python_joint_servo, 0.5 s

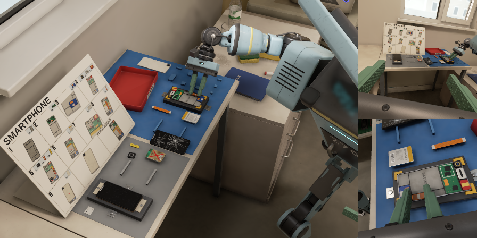R joints -30 31 78 108 -74 81 -65, 179 -608 40, 60 28 -75, 42 -91 0, 23. L joints 54 29 -2 135 -81 68 -29, 411 107 252, 17 -98 -7, -98 -16 -9, 110. Torso joints 315. Base. Camera 986 257 1081, -45 -54 -71, -76 65 -1
right.servo_j([-0.531, 0.540, 1.358, 1.885, -1.284, 1.415, -1.138])
right.gripper.move(0.023)
left.servo_j([0.947, 0.502, -0.031, 2.349, -1.415, 1.193, -0.511])
left.gripper.move(0.110)
torso.move(0.315)
base.move(0.000, 0.000, 0.000)

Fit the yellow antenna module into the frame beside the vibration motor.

right.servo_j([-0.539, 0.544, 1.377, 1.890, -1.274, 1.424, -1.127])
right.gripper.move(0.027)
